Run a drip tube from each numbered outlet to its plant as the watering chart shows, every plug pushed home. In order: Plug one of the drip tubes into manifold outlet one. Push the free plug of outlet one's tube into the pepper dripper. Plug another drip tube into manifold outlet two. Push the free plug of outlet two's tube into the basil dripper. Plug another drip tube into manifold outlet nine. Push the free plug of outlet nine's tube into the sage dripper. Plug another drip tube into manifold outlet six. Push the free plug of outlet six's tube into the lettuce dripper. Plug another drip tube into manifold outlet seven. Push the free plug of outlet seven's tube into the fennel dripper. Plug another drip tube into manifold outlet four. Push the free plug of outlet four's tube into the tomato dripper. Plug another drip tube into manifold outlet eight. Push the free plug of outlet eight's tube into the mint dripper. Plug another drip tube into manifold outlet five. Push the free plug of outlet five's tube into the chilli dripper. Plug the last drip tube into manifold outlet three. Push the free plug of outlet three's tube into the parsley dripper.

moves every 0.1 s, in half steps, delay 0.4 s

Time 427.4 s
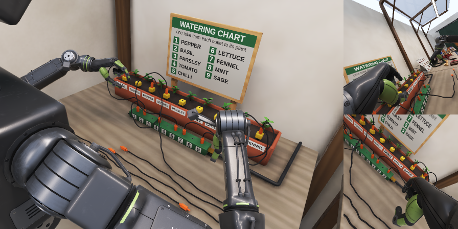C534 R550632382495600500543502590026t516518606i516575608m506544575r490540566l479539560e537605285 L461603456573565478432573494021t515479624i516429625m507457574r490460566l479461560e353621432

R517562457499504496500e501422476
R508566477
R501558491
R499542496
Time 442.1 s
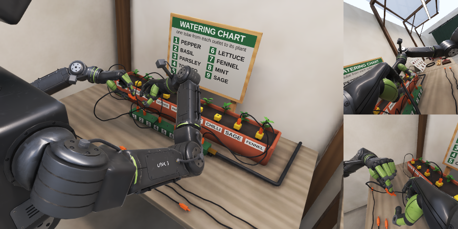C534 R482617442437575479472502596026t516518607i516576608m506543574r490540566l479539560e518610360 L468610446569569477429570496001t515465624i516444625m506455563r490458556l478458551e355623431

R510482492507518480500 L469488568484468515500
R513478490510522477500 L469486568484468515500
R511478489510520477500 L469486570482470515500
R510482492509518479500 L469488570483470517500
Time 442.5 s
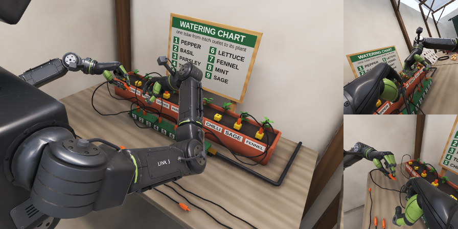C534 R484615442441579484476502597026t516518607i516576608m506543574r490540566l479539560e520609358 L461608463566573483425560471001t515465624i516444625m506455563r490458556l478458551e349614434

R507488495505512485500 L478490571483470517500
R502494495503506492500 L491492570484470515500
R502498495 L508496570484470515500
L521498571483468517500
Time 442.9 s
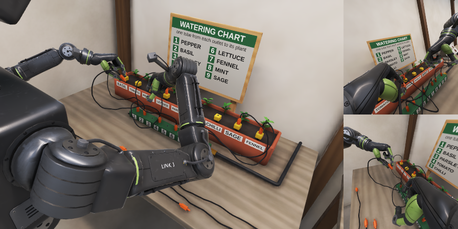C534 R487611442454589498491498600026t516518607i516576608m506543574r490540566l479539560e524608354 L454606479560579487429546447001t515465624i516444625m506455563r490458556l478458551e346607438

R501498497 L531498569483468517500
L536500570485470517500
L536502570485470517500
L536502570485470517500
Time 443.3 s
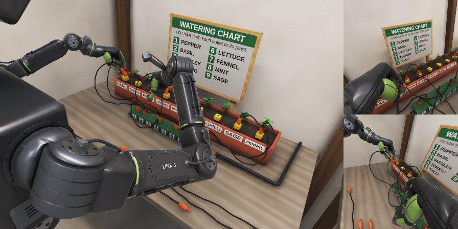C534 R487611441457590500494497600026t516518607i516576608m506543574r490540566l479539560e525607354 L454606495554584489439530426001t515465624i516444625m506455563r490458556l478458551e356603444

L537502567484470515500
L534506560486472514500
L526518544492480512500
L516532524497488508500
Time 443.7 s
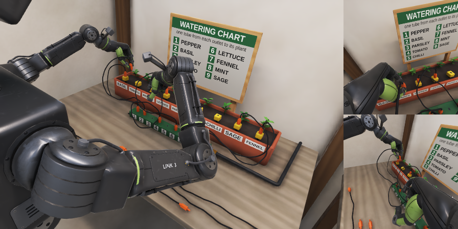C534 R487611442457590500494497600026t516518607i516576608m506543574r490540566l479539560e525607354 L461607512546588489456512411001t515465624i516444625m506455563r490458556l478458551e374596449

L506542510499494503500
L501548502
L501550497
L502548495e500518496
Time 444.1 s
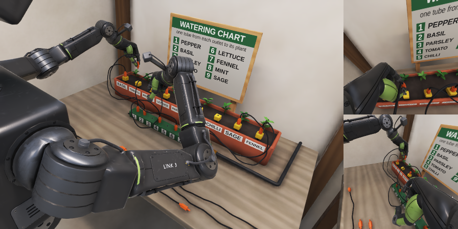C534 R487611441457590500494497600026t516518607i516576608m506543574r490540566l479539560e525607354 L466612522540591488469501405001t515465624i516444625m506455563r490458556l478458551e390590450

L500536496
L499522496
L501508497
L501502497
